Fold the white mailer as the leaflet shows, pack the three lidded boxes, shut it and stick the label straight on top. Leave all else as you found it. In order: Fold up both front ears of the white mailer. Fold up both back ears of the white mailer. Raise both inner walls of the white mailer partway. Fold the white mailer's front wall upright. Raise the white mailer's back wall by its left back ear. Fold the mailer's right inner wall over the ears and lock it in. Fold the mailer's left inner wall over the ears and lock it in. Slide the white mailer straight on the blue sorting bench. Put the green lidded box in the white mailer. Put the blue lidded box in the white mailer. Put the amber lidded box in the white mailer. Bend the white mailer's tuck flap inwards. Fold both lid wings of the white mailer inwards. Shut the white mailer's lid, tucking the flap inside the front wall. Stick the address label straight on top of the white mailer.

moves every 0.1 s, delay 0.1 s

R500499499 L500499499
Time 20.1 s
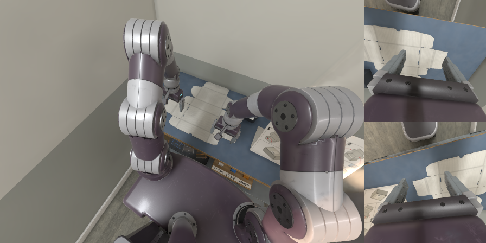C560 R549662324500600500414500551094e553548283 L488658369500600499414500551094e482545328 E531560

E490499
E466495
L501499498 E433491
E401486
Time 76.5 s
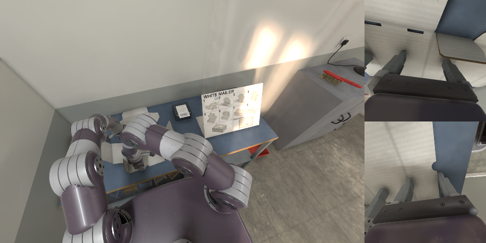C553 R439707327498600507536507407062e470588310 L419706367526596508466501594093e420601318 E482553

R497499509
R497497508
R497494508502500501506
R497492508
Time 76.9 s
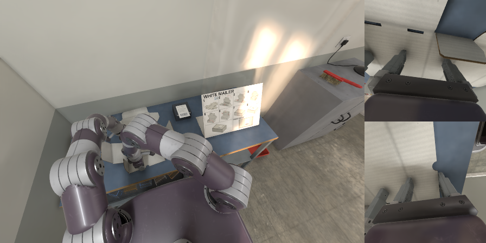C553 R439707328498600506536507407064e470589311 L419706368526596509466501594093e420601318 E482553

R496491509
R496491509
R496494509
hold
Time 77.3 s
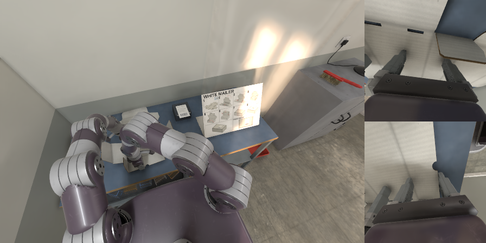C553 R438704328498600506536506407064e470586311 L419706368526596509465501594093e420601318 E482553

R496498508
hold
R496497508
R496492510
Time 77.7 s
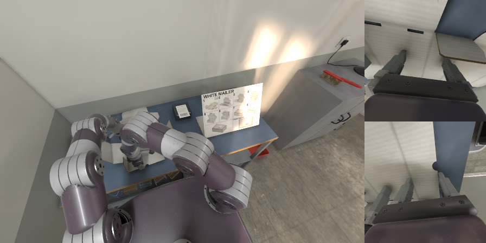C553 R438703329498600506536506407064e470586311 L419706368526596509465501594093e420601318 E482553

R495485512
R494482515
R493483518
R492485520
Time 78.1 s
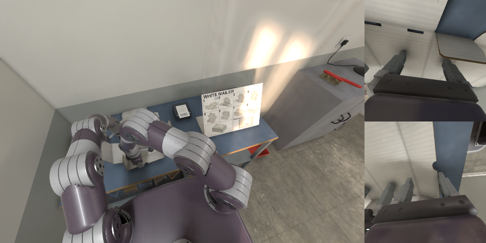C553 R438698330499600506536506407064e472582311 L419706368526596509465501594093e420601318 E482553

R492487521
R493494517
hold
R497503507
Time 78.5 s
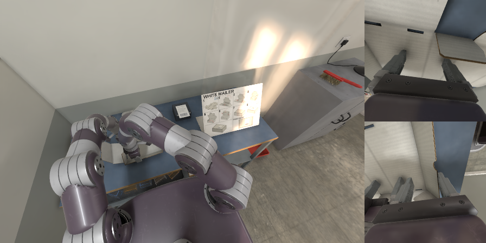C553 R436692335499600505536506407063e473580313 L419706368526596509465501594093e420601318 E482553

hold
hold
R501511496
R506518486
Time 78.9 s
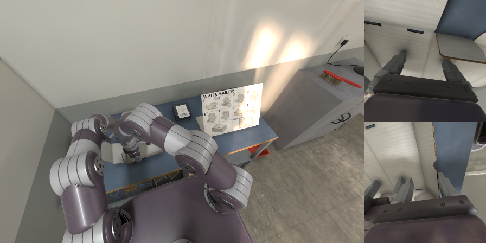C553 R435692335498600506536506407062e473579313 L419706368526596509465501594093e420601318 E482553

R511523485
R518523490
R531518501
R541511511
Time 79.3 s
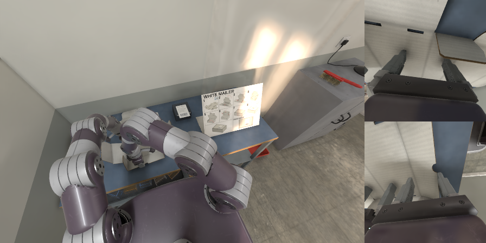C553 R441700329497600508536509407060e473582310 L419706367526596509465501594093e421601318 E482553

R532503516
R518496517501501500500
R505488515503501498500
R498482515505500497495
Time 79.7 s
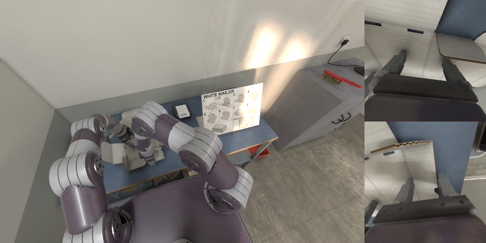C553 R454702334497600508535509407060e478581315 L419706367526596509465501594093e420601317 E482553

R494480517507500498500
R492481519508501500491
R491485520508500501500
R491490521507500502495e501497501 Le500511501
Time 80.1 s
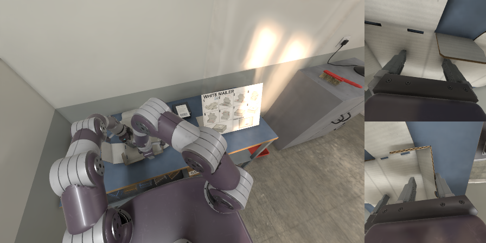C553 R453694341499599517535516408049e480576314 L419706367526596509465501594093e420601318 E482553

R491495521506500503500
R491501519505500502500
R494509514
R496517508501500501507
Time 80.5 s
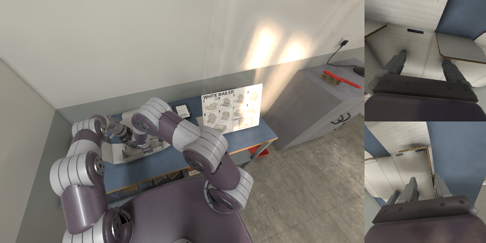C553 R449694349496597525535525410045e480579316 L419707367526596509465501594093e420602318 E482553

R497522505499501500500
R498525506497501499507
R499521504493500499500
R500517502489500499500
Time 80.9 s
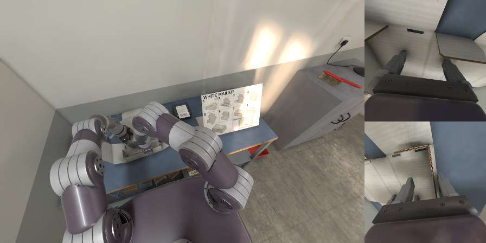C553 R449701350497597522535522409060e478584319 L419707367526596509465501594093e420602318 E482553

R500513500487500499500
R500510499487500499500
R500507498490500498500
R500507498492500498500
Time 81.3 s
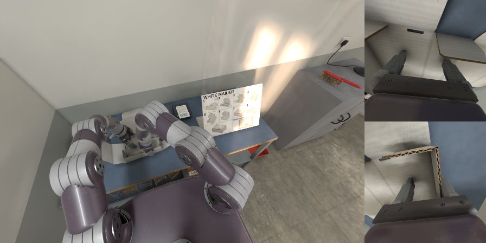C553 R449707350499600505535505406059e477590325 L419707367526596509465501594093e420602318 E482553

R500507499495500499500
R500509499497500499500
R500509499497500499500
hold
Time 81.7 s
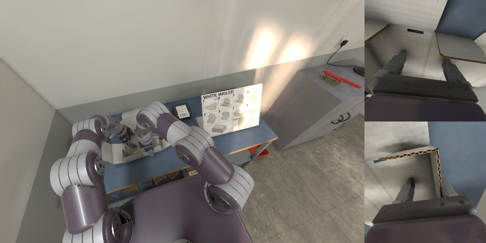C553 R449708350501600499535498406058e477593327 L419707368526596509465501594093e420602318 E482553

hold
R500510499497499499503 L500503500498501503500
R500510499497499499503 L496492506497501507500
L490483513498500508500
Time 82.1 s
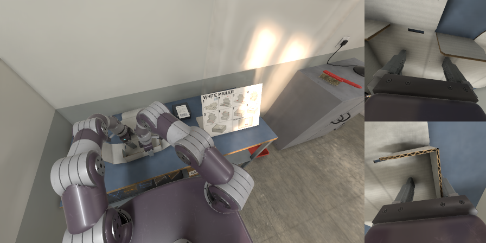C553 R449708350501600498535498406059e477592327 L419707367522597507465501594093e421602318 E482553

R500511499 L484480513499500509500
L476489508499500509500
L470498502498499509500
L467504499498499509500
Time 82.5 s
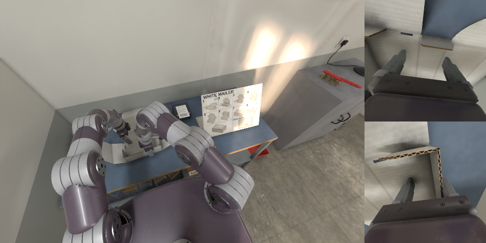C553 R449708350501600498535498406060e477592327 L410701371509599505465499594093e422598319 E482553

L469506498499499509500
L481504499499500506500
R500511499497500499500
L499501501500500501500
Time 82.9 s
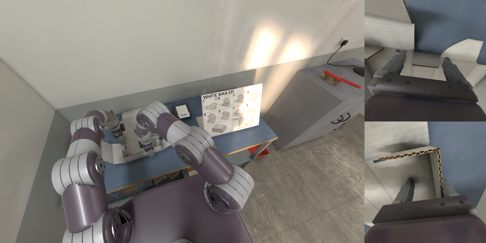C553 R449708350501600499535498406060e477592327 L401702370499600503465497594093e420600319 E482553

hold
hold
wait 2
L499502502
L498503503
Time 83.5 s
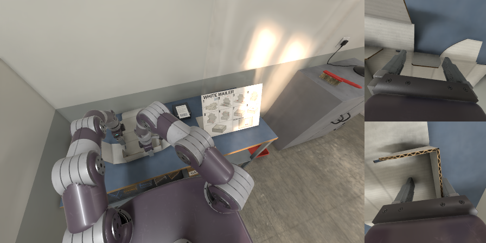C553 R449708350501600499535499406060e477592327 L400702371498600503465496594093e420600319 E482553

hold
hold
hold
L502500496498499499500
L504499491497499498500
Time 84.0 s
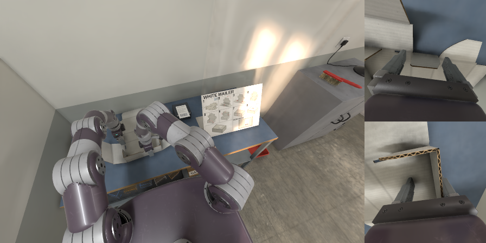C553 R449708350501600499535499406060e477592327 L400703371498600503465496594093e420601319 E482553

L503498490
L502496492498500500500
L504492490497500499500
L506489486
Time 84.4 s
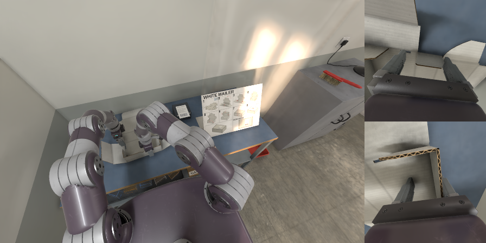C553 R449708349501600499535498406059e477592327 L401701368499600501464498593094e420598318 E482553

L506488483496500498500
L507489480495500498496
R499500500500500500500 L499501501500500500500
R500500500
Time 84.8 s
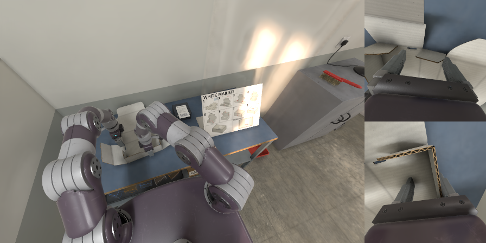C553 R449708349501600499535499406059e477592327 L403694363500600499464501593093e421590316 E482553

L499503504
hold
hold
hold
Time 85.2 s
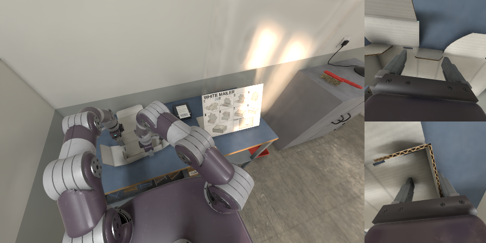C553 R449708349500600500535499406061e478591325 L403696364500600501464500593090e421592315 E482553

R502501501498494499500 L497499501500497500500
R502502502497490499500 L494499503501495501504
R502504501497492499500 L493499504501494501500
R501506500 L493500504501495500500
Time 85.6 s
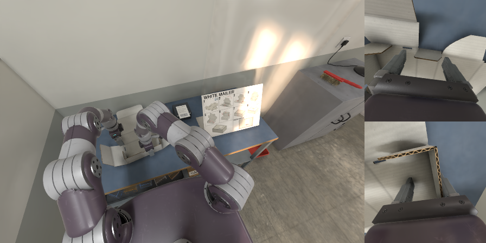C553 R449708350501600498542498409061e478592326 L401696365500600501460499592094e420592316 E482553

R501507500498499499500 L495504502501497500500
R501509499 L499508500501499501500
R501510499 L501509499
R501511499 L502509499501500501500
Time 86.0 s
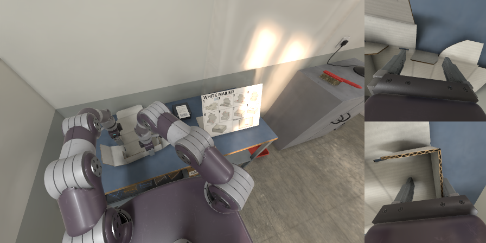C553 R449708350501600498544497410060e478593327 L399698366499600502456497590094e419595317 E482553

R501511499497500499500
L500502500
hold
hold
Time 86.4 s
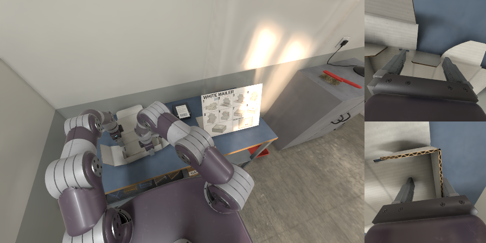C553 R449708351501600498544498410060e478593328 L400700366498600503456496590094e419595317 E482553

hold
hold
hold
L500500502
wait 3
L500501498498500499500
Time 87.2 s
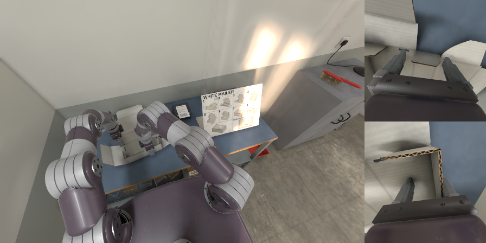C553 R449708351501600498544498410060e478593328 L400699366498600503456496590094e419595317 E482553

L500502495497500498500
L501502494497500498500
L502500494
L503499495
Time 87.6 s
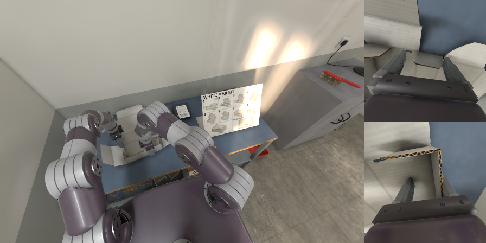C553 R449708351501600498544498410060e478593328 L400700364500600500456500590094e419595317 E482553

L504499493
L504497492498499499500
L505497490497499498500
L505497490497500498500
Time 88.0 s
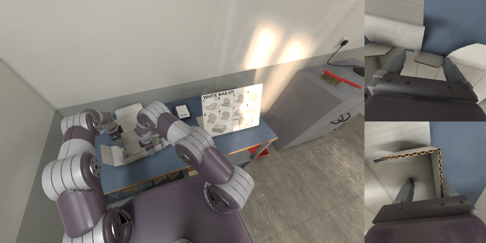C553 R449708350501600498544498410059e478593327 L401698362500600501455499589094e419592316 E482553

L505497489
L505497488496500499500
L506497489495500498500
L505500491
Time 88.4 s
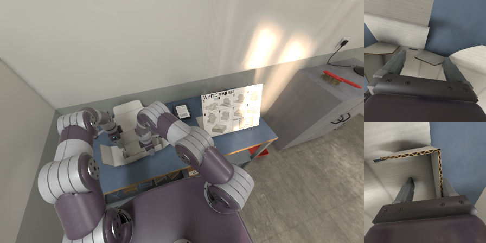C553 R449708350501600498544498410059e478593327 L402694360500600500455500590094e420589315 E482553

hold
hold
hold
L504503490
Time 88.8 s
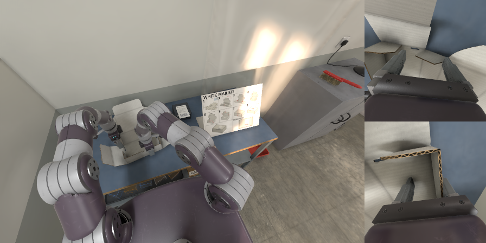C553 R449708350501600498544498410059e478593327 L402694360501600500456501590094e420587314 E482553

L506500487497500498496
L507499485496500498500
L507500484495500498495
L507501484495500498500
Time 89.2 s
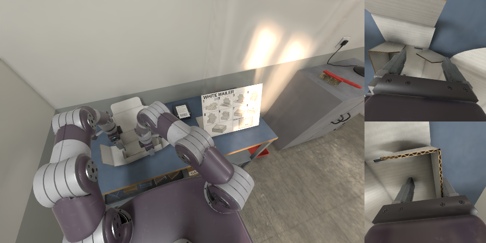C553 R449708351501600498544498410059e478593328 L404691357501600500456501590089e421584313 E482553

L508502483495500498497
L508504483
L508506482
L509508481
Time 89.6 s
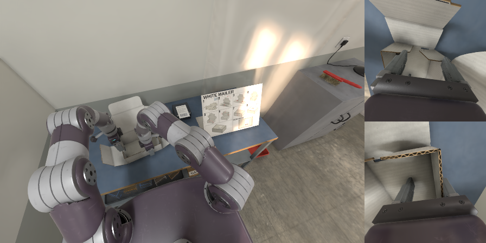C553 R449708351501600498544498410060e477593328 L406690352501600499456501590087e422580311 E482553

L509510481
L507511485497500498500
L505511490498500499500
L504511495498500499500
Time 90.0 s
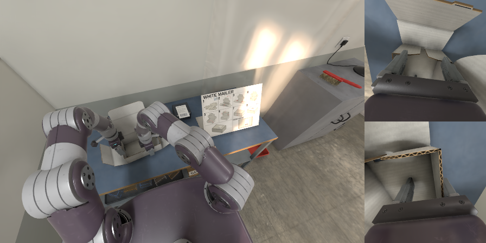C553 R449708351501600498544498410060e477593328 L409690346501600500456500590086e423577309 E482553

L505512499498500499500
hold
hold
hold
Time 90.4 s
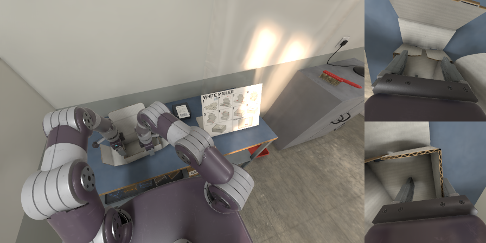C553 R449708351501600498544498410060e477593328 L410690346500600501456499590086e424577308 E482553

L502511498
L503511497497500498496
L503511497
R501511499 L503510497
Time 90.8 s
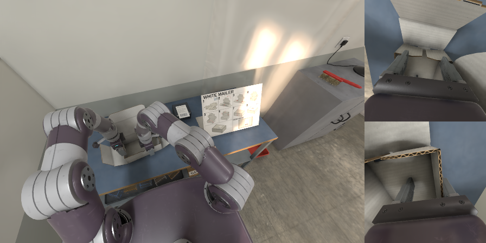C553 R449708351501600498544498410060e477593328 L410691346500600500456500590081e424577308 E482553

L503510497
L504510497
hold
hold
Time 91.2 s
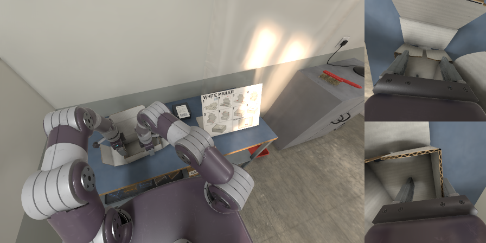C553 R449708351501600498544498410060e478593328 L411691346500600500456500590080e424577308 E482553

hold
R502500498500499500496
R503488496504499502485
R503470494504500502500
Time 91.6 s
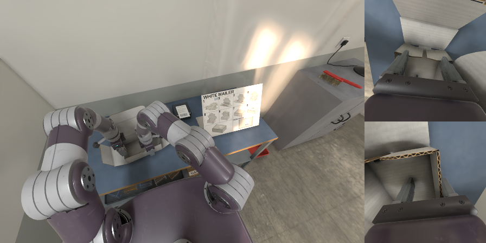C553 R450707349500600500545500410047e478592327 L411690345501600499456501590080e425576307 E482553

R503458492502500501500
R503458495
R503460501
R508463508
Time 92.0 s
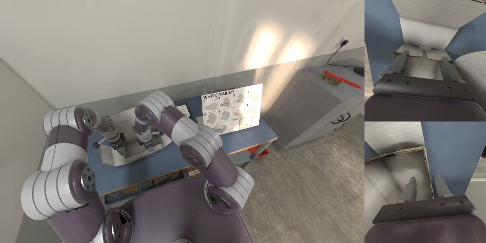C553 R451690348498600504545505411045e481577322 L412691345501600499456501590081e425576307 E482553

R515469513499501500500
R522478519499505500500
R526485525499510499491
R529489527499521499500
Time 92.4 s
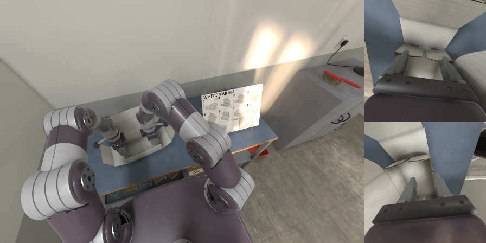C553 R458679355497600503540504408045e489567322 L412691345501600499456501590081e425576307 E482553

R529491526498530500487
R530493526498535501500
R530496526498535500488
R531498526498535500500
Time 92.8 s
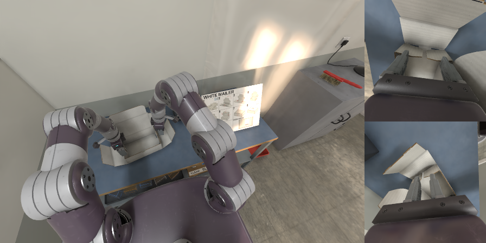C553 R471675366498600502496501400014e498565328 L411691345501600499456501590081e425576307 E482553

R531500526498536500493
R531501525498536500500
R529502525498535500495
R526510522498534500500
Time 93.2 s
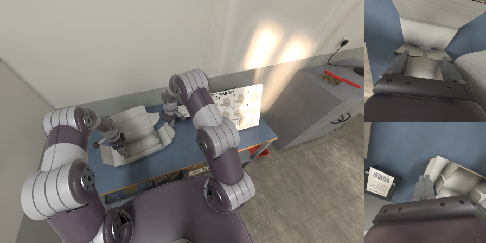C553 R484675377497600499445498417000e506567335 L411691345501600499456501590081e425576307 E482553

R520520517499533500500
R509529509499528500500
R500533502500521500500
R497523499500511500500
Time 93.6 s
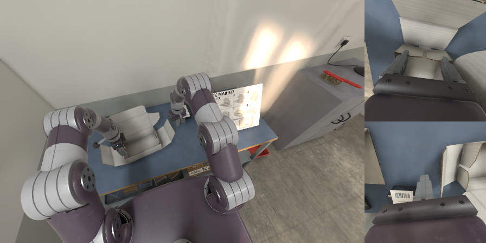C553 R491685383496600497413496450000e510574342 L411691345500600499456501590081e425576307 E482553

hold
R499501499501500500500
hold
hold
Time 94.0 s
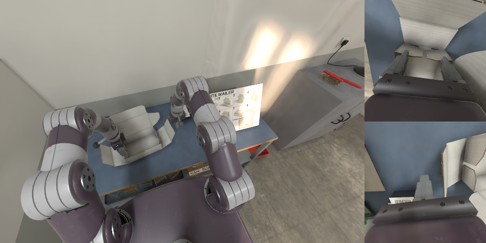C553 R490689383496600498410496456000e509578343 L411691345500600499456501590081e425576307 E482553

R487500496497499505500
R476501493495499510500
R472498490494499512500
R473494488494499513512
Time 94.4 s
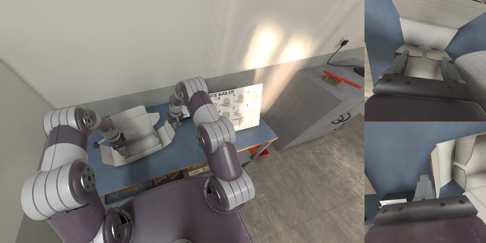C553 R484689381487599494412486455000e509579344 L411691345500600499456501590081e425576307 E482553

R474492487493500513500
R474494487493500513540
R474500487494500513500
R475505488495500512528
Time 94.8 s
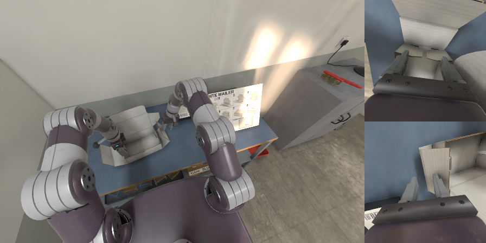C553 R473686376470594484416466457040e508579343 L411691345500600499456501590081e425576307 E482553

R477509489496500509500
R479510489496500507493
R479507489
R479505489499499502489
